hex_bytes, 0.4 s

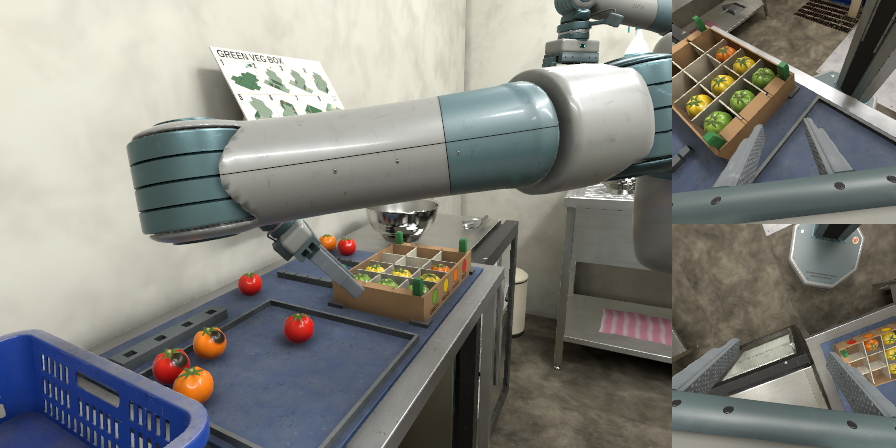R 548 25 1043, 0 100 0, -89 0 -45, 128. L 13 303 746, 65 74 15, 23 0 -97, 58. Base. Camera 405, -1 24 97, 100 5 0

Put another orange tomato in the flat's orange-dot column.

8008008008008008000004B4A435487F173F7FD8BD800800800
